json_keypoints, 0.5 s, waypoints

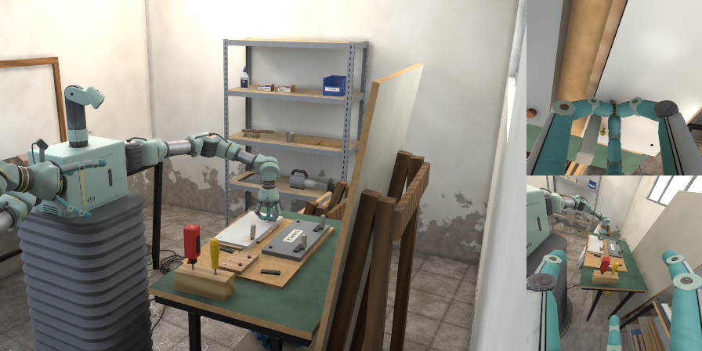R 374 -300 462, 19 94 -29, 95 -25 -17, 142, tips 0 -82 147, 71 41 147, -71 41 147. L 428 634 44, 0 0 -100, -59 -81 0, 6, tips 0 11 132, 10 -5 132, -9 -5 132. Base. Camera 1343 -1160 859, -44 85 -29, 88 47 1
{"right": {"points": [351.1, -412.1, 497.5, 296.8, -279.6, 476.0, 451.5, -319.7, 449.0], "thumb": [0.0, -81.8, 146.7], "index": [70.7, 40.8, 146.7], "middle": [-70.7, 40.8, 146.7]}, "left": {"points": [428.2, 633.3, 163.6, 420.5, 623.0, 43.6, 436.1, 644.3, 43.7], "thumb": [0.0, 11.4, 131.9], "index": [10.1, -5.5, 132.4], "middle": [-9.5, -5.0, 132.2]}, "base": [0.0, 0.0, 0.000]}

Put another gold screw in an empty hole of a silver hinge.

{"right": {"points": [351.2, -411.9, 497.6, 296.9, -279.4, 475.9, 451.6, -319.6, 449.0]}, "left": {"points": [428.8, 631.4, 161.7, 421.7, 622.0, 41.6, 436.1, 641.7, 41.7], "thumb": [0.0, 10.7, 131.6], "index": [8.9, -4.7, 131.7], "middle": [-8.4, -5.2, 131.5]}, "base": [0.1, -0.2, 0.000]}
